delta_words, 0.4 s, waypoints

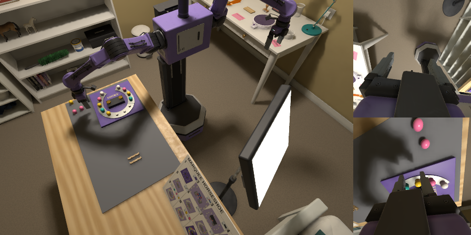R -584 960 767, 1 100 0, -33 0 95, 41. L 559 754 1036, 0 100 0, -85 0 -53, 94. Base. Camera 1060, -2 83 56, 100 3 0

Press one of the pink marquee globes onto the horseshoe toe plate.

R left 75 down 29 away 24 tipleft 1 L right 0 B500500500
